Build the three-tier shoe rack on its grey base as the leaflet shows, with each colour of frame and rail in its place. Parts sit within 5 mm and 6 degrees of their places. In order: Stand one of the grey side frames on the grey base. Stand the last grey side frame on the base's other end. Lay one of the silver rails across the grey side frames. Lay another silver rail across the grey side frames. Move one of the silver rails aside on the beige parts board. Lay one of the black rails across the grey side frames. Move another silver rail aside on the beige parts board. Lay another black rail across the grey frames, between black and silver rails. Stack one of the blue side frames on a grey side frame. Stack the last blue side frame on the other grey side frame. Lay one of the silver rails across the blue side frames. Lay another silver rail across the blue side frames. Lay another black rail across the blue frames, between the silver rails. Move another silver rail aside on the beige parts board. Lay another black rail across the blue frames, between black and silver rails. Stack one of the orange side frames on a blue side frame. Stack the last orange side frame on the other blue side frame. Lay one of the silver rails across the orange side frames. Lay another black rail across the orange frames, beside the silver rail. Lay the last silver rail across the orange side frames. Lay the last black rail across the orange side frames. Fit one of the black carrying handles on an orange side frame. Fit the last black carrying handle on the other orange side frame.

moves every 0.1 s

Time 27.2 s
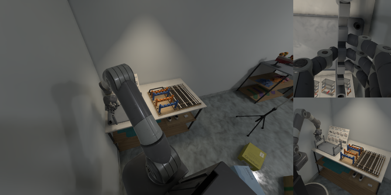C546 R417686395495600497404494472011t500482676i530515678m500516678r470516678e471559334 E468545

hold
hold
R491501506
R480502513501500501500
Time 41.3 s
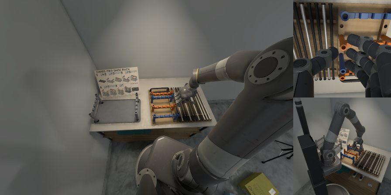C557 R567669350492600499400492495015t500480676i530518678m500518678r470518678e562530281 E524557

R536518516500500503500
R542521519500499503500
R545522520500499504500
R546523520500500504500
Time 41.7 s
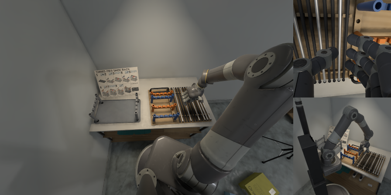C557 R586679359486599498401486494015t500480676i530518678m500518678r470518678e575539291 E524557

R547523520501500504500
R546523520501500504500
R546523519501500503500
R546523520500499503500
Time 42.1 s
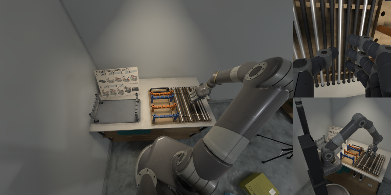C557 R607689368480598498402480494015t500480676i530518678m500518678r470518678e590553300 E524557

R546522520500499503500
R546523520501500503500
R546523520501500503500
R545523520501500503500
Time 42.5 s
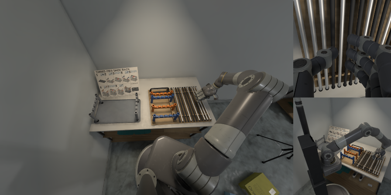C557 R624698376475597498403475493015t500480676i530518678m500518678r470518678e603573307 E524557

R541521518501500503500
R537519516500500503500
R532516515500500502500
R527514513501500502500
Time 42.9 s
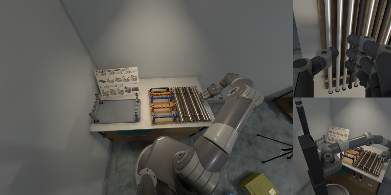C557 R641706383470595497405470493015t500480676i530518678m500518678r470518678e611597313 E524557

R518509508
R508504503
hold
hold
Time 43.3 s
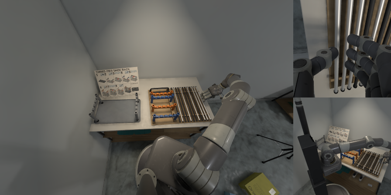C557 R646709385469595498405469493015t500480676i530518678m500518678r470518678e612606314 E524557

hold
hold
R500507500
R500515500
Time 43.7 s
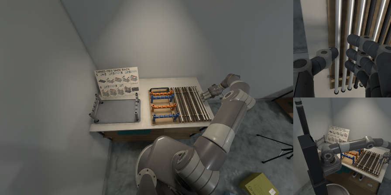C557 R646709386469595498405469493015t500480676i530518678m500518678r470518678e612607314 E524557

R500518500
R501516500
R500515500
R500514500t500504500i500497500m500496500r500496500
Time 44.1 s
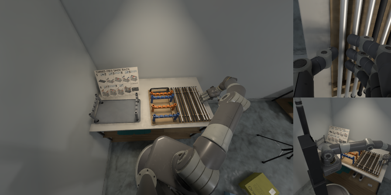C557 R646718386469595498405469493015t500480676i530518678m500518678r470518678e612613315 E524557

R500509500i500496500m500495500r500495500
R500505500t500504500m500495500r500495500
Rt500504500i500501500m500501500r500501500
Rt500503499i500499500m500498499r500498499
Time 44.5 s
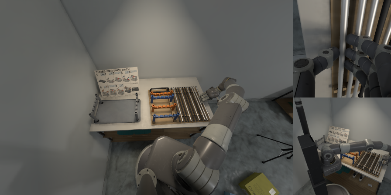C557 R646719386469595498405469493009t500484676i530516678m500516678r470516679e612615315 E524557

Rt500508497i500496499m500495498r500495498
Rt500512495i500492498m500491497r500491497
R500500500t500512494i500492497r500490497
R500490500t500513494m500491497
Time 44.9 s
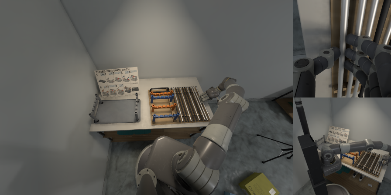C557 R645719385469595498405469493007t500485675i530515678m500515678r470515678e612615315 E524557

R500478500
R495465500
R488460499
R474462498
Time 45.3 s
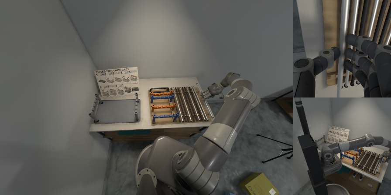C557 R642704385470595498405470493007t500484675i530515678m500515678r470514678e611601313 E524557

R461467497
R454472498e480451497
R451477498
R449481497
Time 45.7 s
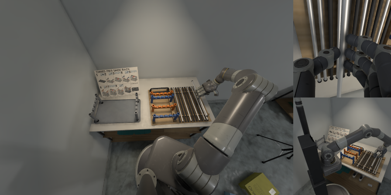C557 R624694384470595498405470493007t500484675i530515678m500515678r470514678e604578311 E524557

R449483497
R448485497
R448487497499501500500
R448488497499503500500
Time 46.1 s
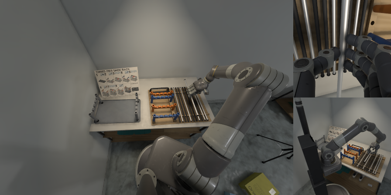C557 R599687383470595498405470494007t500484675i530515678m500515678r470514678e594564308 E524557

R447488497500505500500
R447490497500506499500
R447491496500507499500
R446492496499508499500
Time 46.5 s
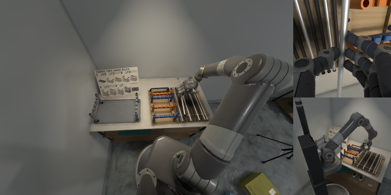C557 R578683381472596501404471502007t500484675i530515678m500515678r470514678e583554306 E524557

R447493497499509499500
R447494497500510499500e467483497
R446495497500511498500e465484497
R446496496499512498500e466487497
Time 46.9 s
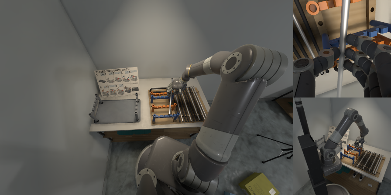C557 R554680380475597505405474518007t500484675i530515678m500515678r470514678e568546304 E524557

R446497496499513498500
R446497497499514497500
R446497497499515497500
R446498497499515497500
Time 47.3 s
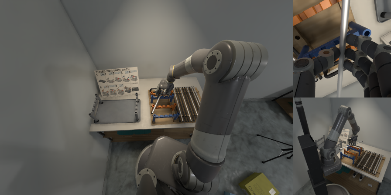C557 R528679378481598509411479541007t500484675i530515678m500515678r470514678e552542303 E524557

R446499496499516497500
R446499496499516498500
R445499497498516498500
R446499497498516498500
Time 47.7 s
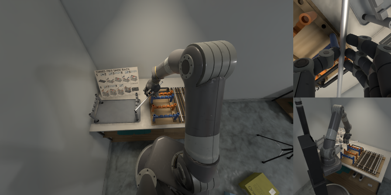C557 R504679377487599510423483562007t500484675i530515678m500515678r470514678e534542302 E524557

R446499497498517497500
R446499497498517497500
R445499497498517498500
R446500497498517498500e458513495
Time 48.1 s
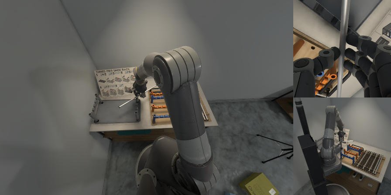C557 R483679375493599510439488578007t500484675i530515678m500515678r470514678e516545300 E524557

R446500497497517498500e459516495
R445499497497517499500e462518496
R446499497498517499500
R447499497498517499500
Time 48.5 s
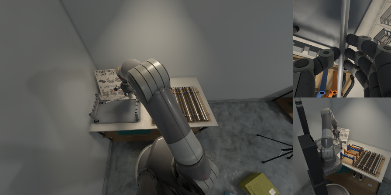C557 R456679374498600506465494593007t500484675i530515678m500515678r470514678e499553298 E524557

R447500497497517499500
R448500498497517500500
R450500498497516500500
R460500498498513500500
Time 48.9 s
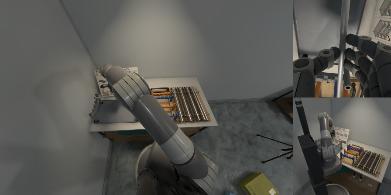C557 R434679372500600501489499599007t500484675i530515678m500515678r470514678e486566298 E524557

R472500498499509500500
R486499499499505501500
R496499500
hold
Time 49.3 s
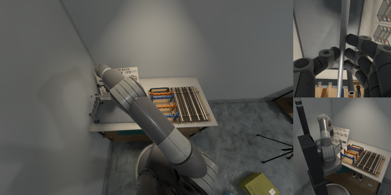C557 R428679372500600500496500600007t500484675i530515678m500515678r470514678e482571298 E524557

hold
R501510500
R502521501
R502525501
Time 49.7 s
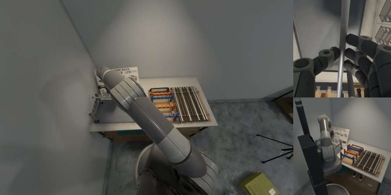C557 R428685372500600500496500600007t500484675i530515678m500515678r470514678e481573299 E524557

R501522501
R500520500
R500517500
R500510500
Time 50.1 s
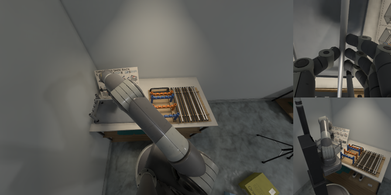C557 R428693372500600500495500600007t500484675i530515677m500515678r470514678e480578301 E524557

hold
hold
Rt500510496i500495499m500495498r500494498
Rt500503499i500498500m500498500r500498500
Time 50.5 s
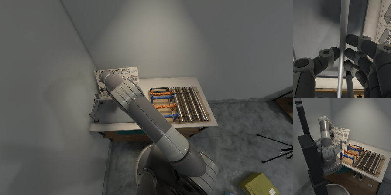C557 R428693373500600500495500600007t500484675i530515677m500515678r470515678e480578302 E524557

Rt500499500i500501500m500501500r500501500
Rt500498500i500502500m500502500r500502500
Rt500497500i500504500m500503500r500503500
Rt500496500i500504500m500504500r500504500
